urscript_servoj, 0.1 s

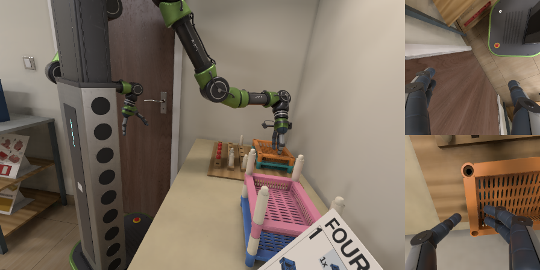R joints 32 26 65 -37 -103 -67, 497 -558 125, 7 -6 -100, 85 53 3, 40, tips 0 -29 145, 12 28 146, -12 28 146. L joints -6 -39 125 0 -109 0, 207 207 92, 29 -3 -96, -95 9 -29, 126, tips 0 75 145, 12 -74 147, -12 -74 147. Torso joints 741. Base. Camera -393 -795 437, 75 59 -31, 64 -76 8
servoj([0.5549, 0.4538, 1.1316, -0.6498, -1.7954, -1.1617]) # right
rq_move(174) # right
set_thumb([0.000, -0.029, 0.145]) # right
set_index([0.012, 0.028, 0.146]) # right
set_middle([-0.012, 0.028, 0.146]) # right
servoj([-0.0989, -0.6880, 2.1847, 0.0025, -1.8979, 0.0010]) # left
rq_move(0) # left
set_thumb([0.000, 0.075, 0.145]) # left
set_index([0.012, -0.074, 0.147]) # left
set_middle([-0.012, -0.074, 0.147]) # left
set_torso([0.741])
set_base([0.000, 0.000, 0.0000])

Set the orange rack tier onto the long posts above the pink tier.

servoj([0.5238, 0.4915, 0.9829, -0.7085, -1.7509, -1.0801]) # right
rq_move(197) # right
set_thumb([0.000, -0.020, 0.143]) # right
set_index([0.012, 0.020, 0.145]) # right
set_middle([-0.012, 0.020, 0.145]) # right
set_base([0.000, 0.000, 0.0004])
